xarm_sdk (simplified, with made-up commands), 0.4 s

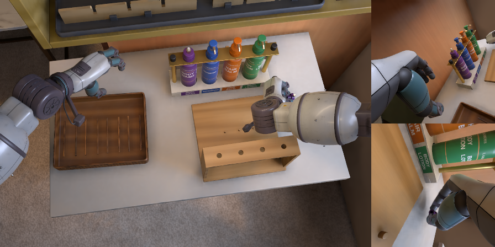R 727 -342 33, 2 -71 -71, 100 3 1, 1, tips 22 43 153, 24 75 155, 9 56 79. L 756 235 268, 23 -21 -95, -71 63 -31, 67, tips 22 -14 153, 30 -102 155, 6 -102 154. Base. Camera 263 77 1195, 33 -4 -94, -13 -99 0
right.set_servo_cartesian([726.8, -342.4, 33.1, 179.3, 45.0, 91.0])
right.set_gripper_position(9)
right.move_thumb(22.1, 43.4, 153.4)
right.move_index(23.8, 74.5, 154.7)
right.move_middle(8.6, 55.5, 79.0)
left.set_servo_cartesian([756.0, 235.1, 267.9, -161.8, -0.1, -131.9])
left.set_gripper_position(479)
left.move_thumb(21.5, -14.3, 152.7)
left.move_index(29.8, -101.7, 154.5)
left.move_middle(5.5, -101.7, 154.4)
base.move(0.0, 0.0, 0.0)

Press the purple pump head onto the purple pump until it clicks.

right.set_servo_cartesian([726.2, -343.0, 20.3, 179.2, 44.9, 90.9])
right.set_gripper_position(0)
right.move_thumb(23.3, 50.7, 151.2)
right.move_index(25.2, 68.0, 152.8)
right.move_middle(8.6, 55.6, 79.0)
left.set_servo_cartesian([755.9, 235.0, 268.2, -161.8, -0.1, -131.9])
left.move_thumb(21.5, -13.9, 152.8)
left.move_index(29.7, -102.3, 154.3)
left.move_middle(5.6, -102.4, 154.1)
base.move(0.1, 0.0, 0.0)
